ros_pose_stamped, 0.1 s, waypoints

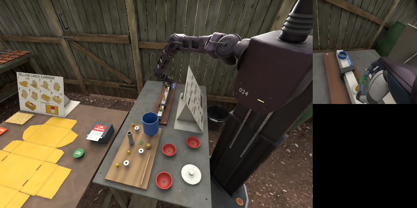R 30 -644 113, -3 -24 -97, -99 15 0, 11, tips 14 22 91, 15 54 92, 6 37 52, -9 35 47, -18 35 42. Base. Camera 603 169 758, -38 -66 -65, -86 52 -3
pose: {position: {x: 0.0305, y: -0.6439, z: 0.1126}, orientation: {x: 0.646, y: -0.753, z: 0.079, w: 0.091}}
gripper: {position: 0.0111}
thumb: {thumb_x: 0.0140, thumb_y: 0.0222, thumb_z: 0.0910}
index: {index_x: 0.0147, index_y: 0.0543, index_z: 0.0916}
middle: {middle_x: 0.0056, middle_y: 0.0375, middle_z: 0.0523}
ring: {ring_x: -0.0086, ring_y: 0.0353, ring_z: 0.0468}
little: {little_x: -0.0182, little_y: 0.0350, little_z: 0.0425}
base: {forward: 0.0000, left: 0.0000, turn_left: 0.000}

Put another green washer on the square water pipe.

pose: {position: {x: 0.0304, y: -0.6442, z: 0.1121}, orientation: {x: 0.648, y: -0.753, z: 0.078, w: 0.090}}
gripper: {position: 0.0000}
thumb: {thumb_x: 0.0141, thumb_y: 0.0269, thumb_z: 0.0887}
index: {index_x: 0.0156, index_y: 0.0484, index_z: 0.0891}
middle: {middle_x: 0.0055, middle_y: 0.0375, middle_z: 0.0522}
ring: {ring_x: -0.0089, ring_y: 0.0347, ring_z: 0.0473}
little: {little_x: -0.0179, little_y: 0.0351, little_z: 0.0424}
base: {forward: 0.0000, left: -0.0002, turn_left: 0.000}
